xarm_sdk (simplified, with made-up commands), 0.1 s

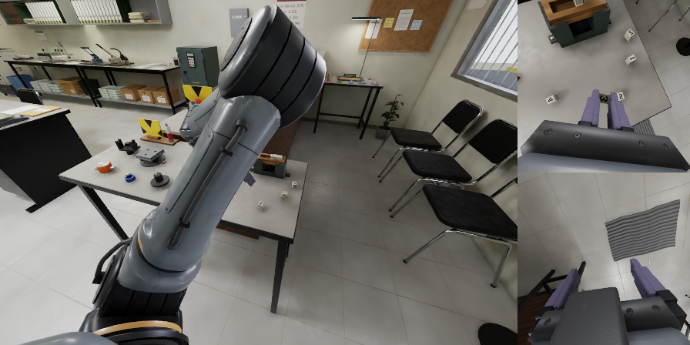R 462 46 707, 0 1 -100, -59 -81 -1, 94. L 261 601 962, 42 21 -88, 45 -89 0, 19. Base. Head 77 37. Camera 179 84 1393, 18 78 -61, 97 -22 0
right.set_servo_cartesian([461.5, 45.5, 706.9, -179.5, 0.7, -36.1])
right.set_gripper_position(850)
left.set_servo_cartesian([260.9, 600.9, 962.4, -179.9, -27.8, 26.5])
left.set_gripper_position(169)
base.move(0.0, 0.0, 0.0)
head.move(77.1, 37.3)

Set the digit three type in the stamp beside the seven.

right.set_servo_cartesian([461.5, 46.0, 706.7, -179.4, 0.7, -36.1])
left.set_servo_cartesian([278.4, 626.7, 996.5, -180.0, -27.7, 12.0])
left.set_gripper_position(0)
